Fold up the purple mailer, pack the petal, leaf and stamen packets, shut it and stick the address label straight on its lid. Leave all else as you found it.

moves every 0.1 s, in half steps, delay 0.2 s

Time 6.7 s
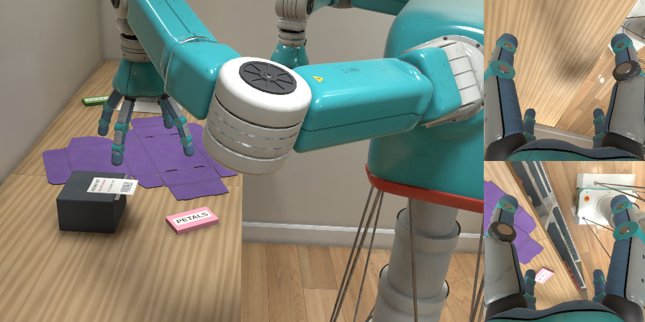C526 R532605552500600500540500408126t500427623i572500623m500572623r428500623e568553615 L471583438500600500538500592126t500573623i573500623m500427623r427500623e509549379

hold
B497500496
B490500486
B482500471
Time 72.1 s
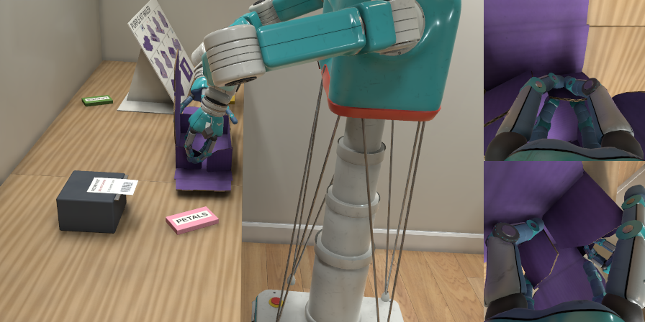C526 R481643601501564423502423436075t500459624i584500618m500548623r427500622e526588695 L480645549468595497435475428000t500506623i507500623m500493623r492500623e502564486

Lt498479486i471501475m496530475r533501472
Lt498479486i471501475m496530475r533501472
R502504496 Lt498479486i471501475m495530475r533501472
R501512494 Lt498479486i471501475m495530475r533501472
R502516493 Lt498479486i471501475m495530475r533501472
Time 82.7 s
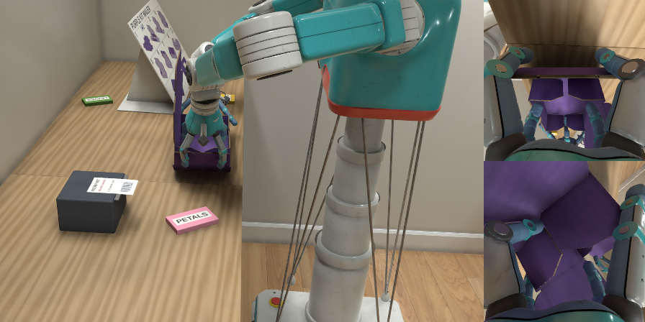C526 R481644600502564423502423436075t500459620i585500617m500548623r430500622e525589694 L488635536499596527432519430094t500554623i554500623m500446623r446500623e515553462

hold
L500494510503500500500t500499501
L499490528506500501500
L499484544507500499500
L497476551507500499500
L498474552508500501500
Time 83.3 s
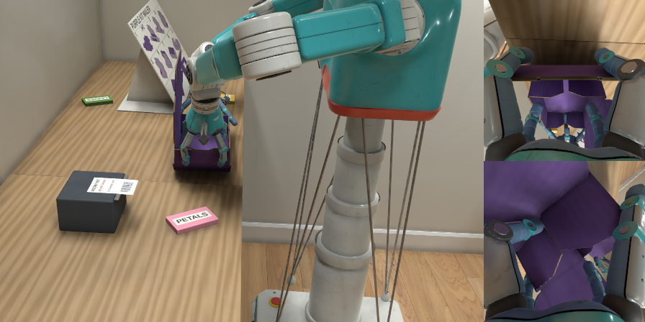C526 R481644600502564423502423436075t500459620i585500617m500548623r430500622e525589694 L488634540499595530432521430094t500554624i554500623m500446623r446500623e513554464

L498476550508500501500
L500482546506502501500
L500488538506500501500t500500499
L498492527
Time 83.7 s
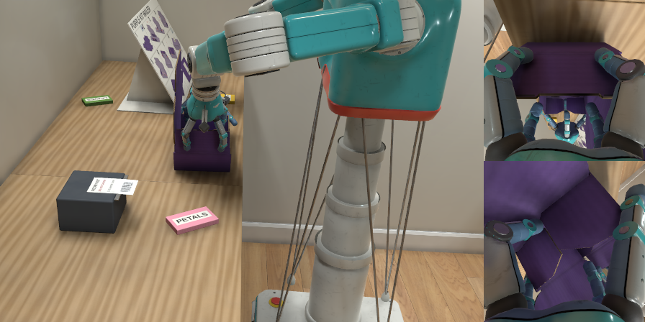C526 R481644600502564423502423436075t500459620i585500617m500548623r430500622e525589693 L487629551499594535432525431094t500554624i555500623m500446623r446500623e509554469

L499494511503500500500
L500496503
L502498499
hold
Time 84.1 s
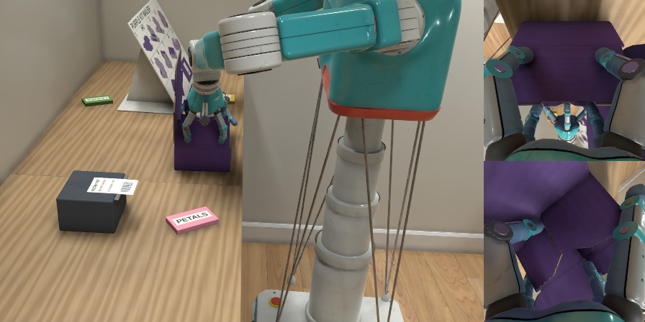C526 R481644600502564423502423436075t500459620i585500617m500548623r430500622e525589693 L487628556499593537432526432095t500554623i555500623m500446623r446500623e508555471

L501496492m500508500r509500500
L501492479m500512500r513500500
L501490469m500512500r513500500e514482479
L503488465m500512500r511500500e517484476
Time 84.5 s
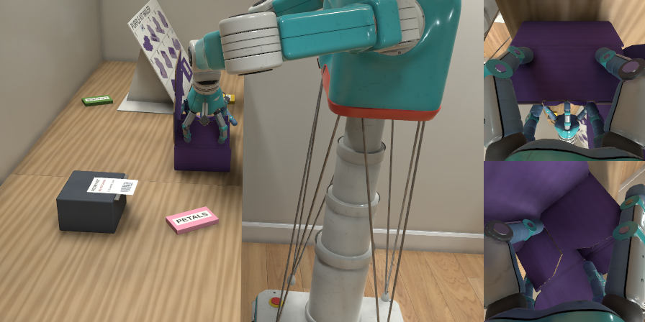C526 R481644600502564423502423436075t500459620i585500617m500548623r430500622e525589693 L487627555498593537431526432091t500554623i555500623m500449623r450500623e510554469

L502484460t500490500i485500500m500510499r510500499e524488469
L502482450t500479499i470500497m500521495r521500495e528486465
L502480445t500469494i458500489m500532487r532500487
L504480443t500476495i467500490m500527489r527500489
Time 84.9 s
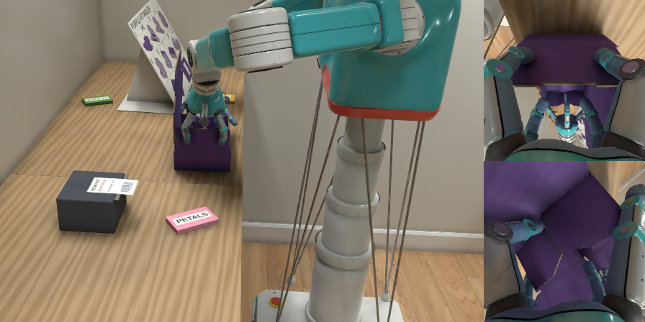C526 R481644600502564423502423436075t500459620i585500617m500548623r430500622e526589693 L487625546498593538432526432072t500549623i548500623m500464623r464500622e515550462

L503482442t500502502i507500503m500486505r486500505
L501490453497500500500i519500507m500476509
L501496476
Lm500490502r489500502
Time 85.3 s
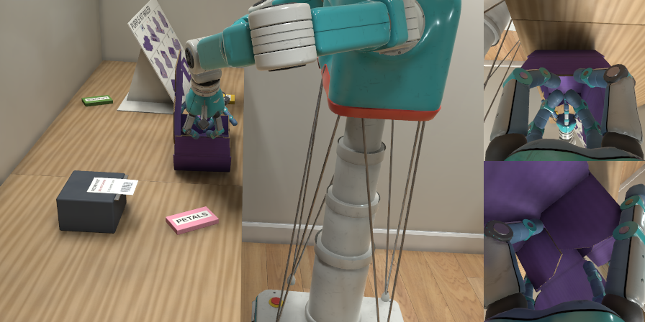C526 R481644600502564423502423436075t500459620i585500617m500548623r430500622e525589693 L488621534498593538432526432036t500529621i523500620m500480619r481500619e522547455

hold
R500498500500500500500 L500498500i501500500
hold
hold
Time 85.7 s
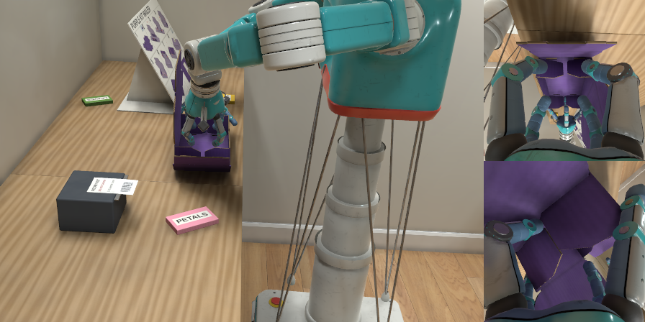C526 R481644600502564423502423436075t500459620i585500617m500548623r430500622e525589694 L488621533498593537432526432059t500536624i536500623m500464623r464500623e523547454

hold
hold
R504508502 L501498489
R507514502502502499500 L503498475
R507514502 L504502456
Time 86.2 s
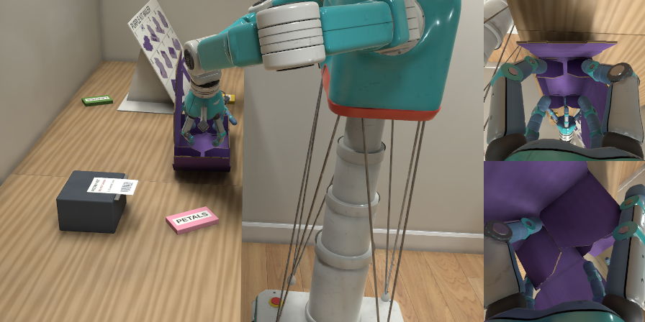C526 R481644600502564423502423436077t500457621i585500618m500548623r431500623e526589694 L488621532498593537431526432059t500536624i536500623m500464623r464500623e523547454

L504504443497500500500
L503508439
L503512442497500500500
L502508463497500500500
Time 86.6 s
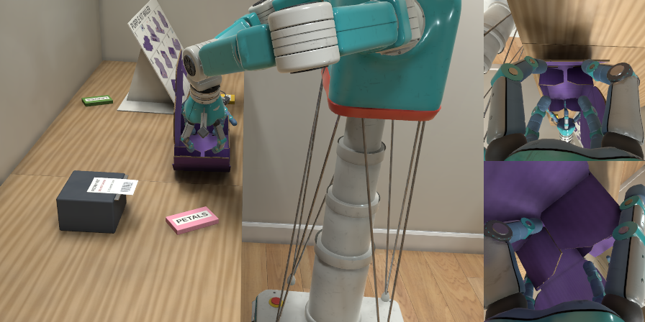C526 R481644600501564423502423436076t500458620i585500618m500548623r431500623e525589694 L488622522499593536432525432059t500536624i536500623m500464623r464500623e530546449

hold
hold
hold
hold
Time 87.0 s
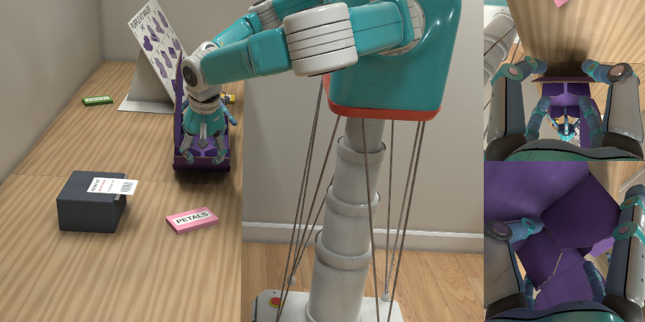C526 R481644600501564423502423436076t500458620i585500618m500548623r431500623e525589694 L488624516499594535432524431059t500536624i536500623m500464623r464500623e532546447

hold
L501498502
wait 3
L496516485
L492536471
L495552474
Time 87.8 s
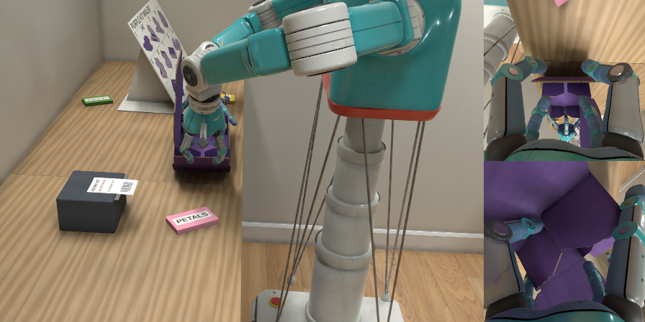C526 R481644600501564423502423436076t500458620i585500618m500548623r431500623e525589694 L488624516499594535431524431059t500536624i536500623m500464623r464500623e533546447

L494560487
L497556505
L499542524
L499510541e474506518
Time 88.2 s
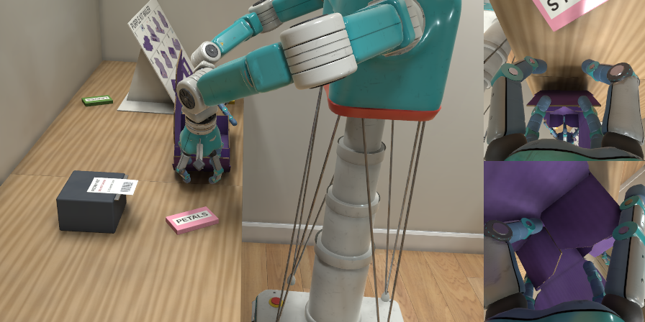C526 R481644600501564423502423436076t500458620i585500618m500548623r431500623e525589694 L487636512499594535432525431059t500536624i536500623m500464623r464500623e531553448

L498480550
L498464552
L499462554
L498464555
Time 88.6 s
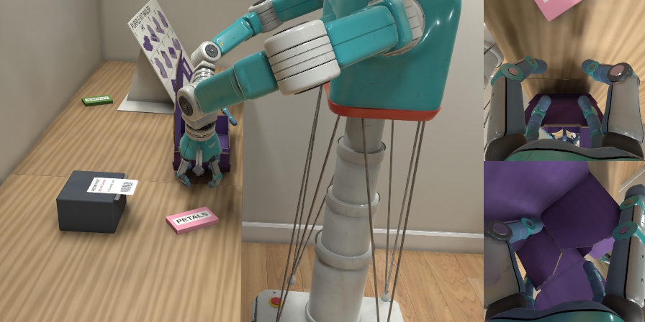C526 R481644600501564423502423436076t500458620i585500618m500548623r431500623e525589694 L486637521499594535432524431059t500536624i536500623m500464623r464500623e525553452

L497468558
L497474558
L499480560
L499490560
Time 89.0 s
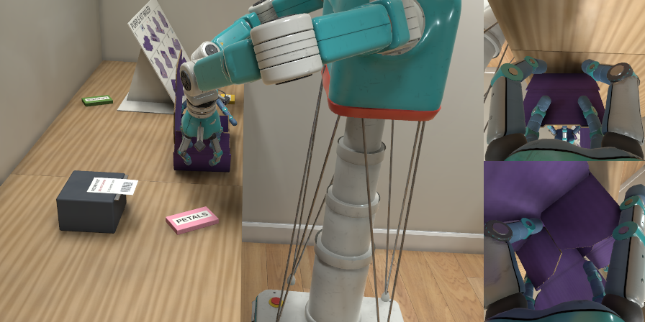C526 R481644600501564423502423436076t500458620i585500618m500548623r431500623e525589694 L486630533499594534432524431059t500536624i536500623m500464623r464500623e519552458

L499502554
L499512547
L499520544e473514537
L500532538497500500500m500499500
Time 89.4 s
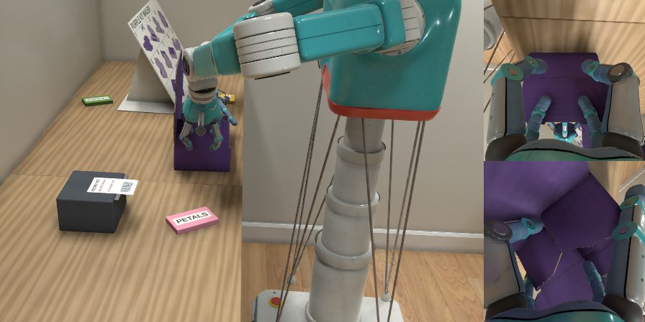C526 R481644600501564423502423436076t500458620i585500618m500548623r431500623e525589694 L486630545499594534432524431058t500536624i536500623m500464623r464500623e512554465

L499538531492500499500m500498500
L500542520470500498500r498500500
L502538509453500499500m500497500
L501524502464500500500r497500501
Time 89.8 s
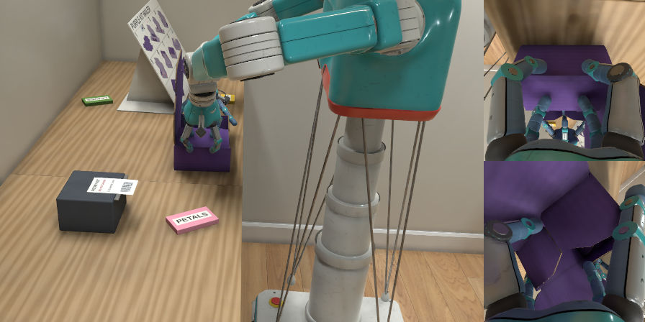C526 R481644600501564423502423436076t500458620i585500618m500548623r431500623e526589694 L485636552499596529432521430058t500536624i536500623m500465623r465500623e506558475

L500510497484500500500
Lm500499501
Lm500500501
hold
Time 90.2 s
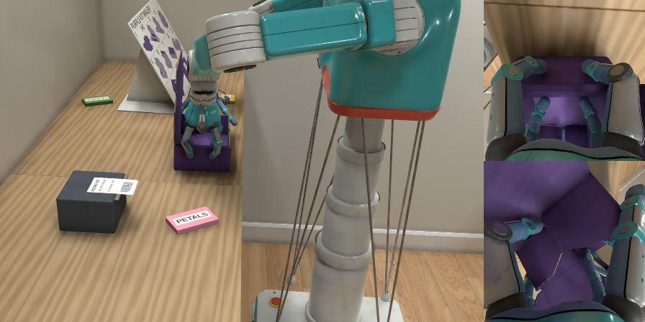C526 R481644600501564423503423436076t500458620i585500617m500548623r431500623e526589694 L485641552499600510432507427060t500536624i536500623m500462623r462500623e502558483

Lt500495499i496500500m500504500r504500500
L501504494498500501500t500494500i495500500m500505500r505500500
L499510493i495500500m500506500
L498512491497500502500t500495500i495500500r505500500
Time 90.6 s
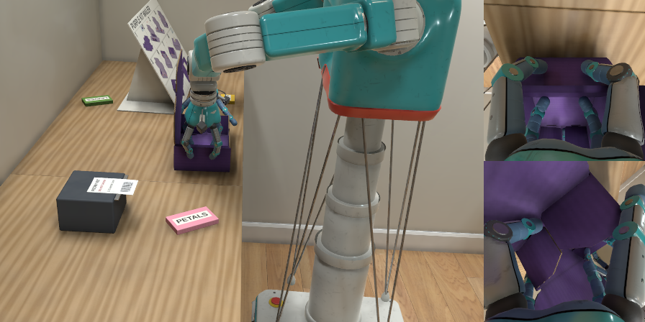C526 R481644600501564423503423436076t500458620i585500617m500548623r431500623e525589694 L485641552499600509432506427057t500533623i534500623m500462624r463500623e502558483

L498510491t500494500i495500500m500501499r499500500
L499510493500500503500t500494500i495500500
L499510493500500503500t500495500i495500500r498500500
L499510493498500504500t500495500i495500500
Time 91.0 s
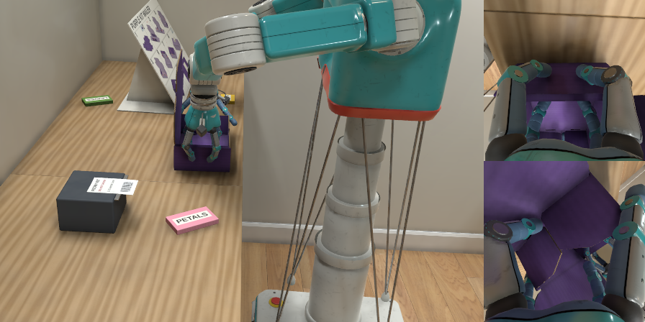C526 R481644600501564423503423436076t500458620i585500617m500548623r431500623e525589694 L485643551497600508432504427049t500526623i528500623m500464623r465500623e502559483

L499510493t500495500i495500500m500500501
L499510493497500502500t500495500i495500500
L499510493500500503500t500495500i495500500
L499504496507500502500t500495500i495500500m500501500
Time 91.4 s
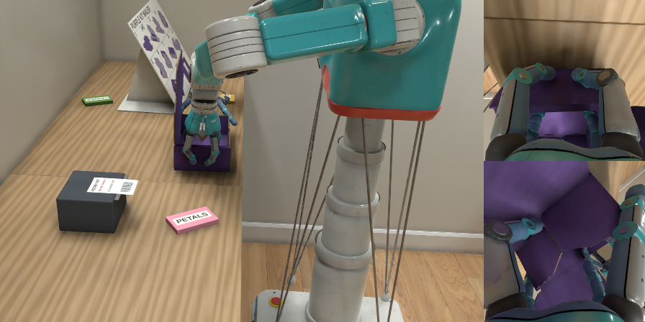C526 R481644600501564423503423436076t500458620i585500617m500548623r431500623e525589694 L485646549495600507432502427044t500520623i523500623m500462623r463500623e503560483

L499500496516500500500t500495500i495500500
L500496497520500502500t500495500i495500500
L500496497520500502500t500495500i495500500
L499496496520500500500t500495500i495500500
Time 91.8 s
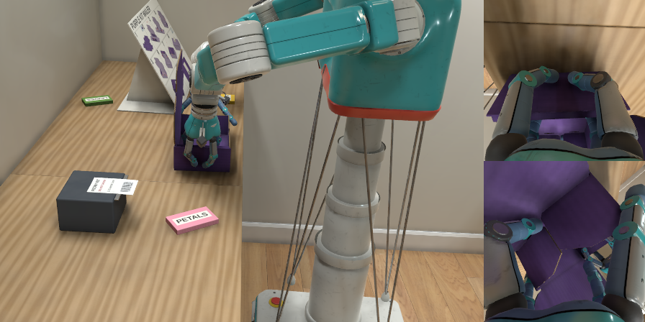C526 R481644600501564423503423436076t500458620i585500617m500548623r431500623e526589694 L485646549494598517432508428039t500514623i517500623m500462624r463500623e505562478

L499496496518500501500t500494500i495500500
L500496497511500501500t500500499i495500500
L500496500503500500500t500501499i494500499
L501498504487500500500i494500499e484486522
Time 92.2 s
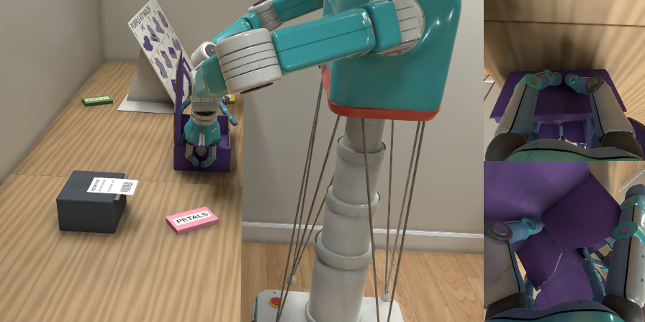C526 R481644600501564423503423436076t500458620i585500617m500548623r431500623e526589694 L485646548493596528431516429035t500510624i512500623m500462624r462500624e509563472

L501498504473500498500t500499499i498500499m500502499
L499500506468500498500t500490495i487500492m500515496r515500496
L499502506468500498500t500483490i477500483m500526491r526500491
L501500504480500500500t500482489i474500481m500528490r527500490
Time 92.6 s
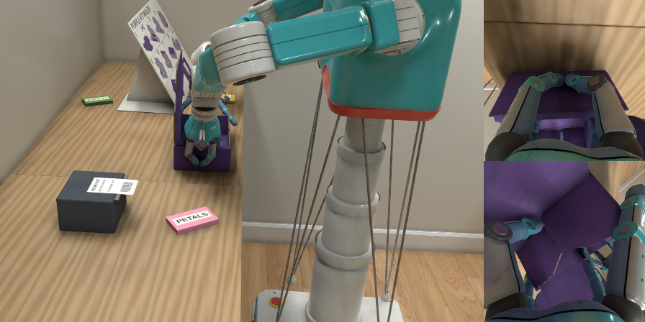C526 R481644600501564423503423436076t500458620i585500617m500548623r431500623e526589694 L485646549495599513432506427032t500509622i509500623m500464623r465500623e504560480

L501496504493500501500t500484489i475500481m500521491r521500491
Lt500483487i474500478m500516493r516500492
Lt500485490i477500482m500512496r512500495
Rt500499500i504500497r495500499 Lt500489493i481500487m500506498r506500498
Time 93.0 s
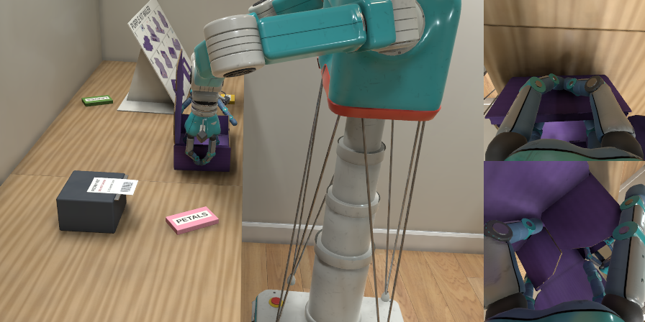C526 R481644600501564423502423436076t500458620i585500617m500548623r431500623e526589694 L485647549495600503432499427012t500505620i506500621m500480619r480500618e502560485

Rt500499500i506500495r488500495 Lt500488492i480500485m500507497r508500497
Rt500499500i508500494r487500494 Lt500486490i477500483m500511495r511500495
Rt500497501i507500494r487500493 Lt500483488i475500480m500514493r515500493
Ri504500497 Lt500483487i474500478m500515492r516500492
Ri499500501r497500499
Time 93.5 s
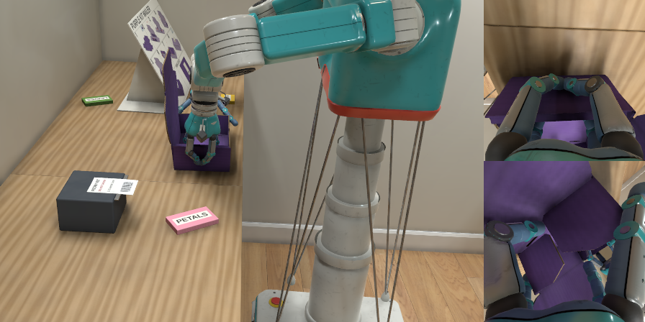C526 R481645601501565424502424435072t500462619i590500614m500548623r419500618e526589694 L485647549495600503432499427012t500506621i506500621m500480619r480500619e502560485

Ri498500502r502500502
Ri497500502r504500503 Lt500483488
hold
hold
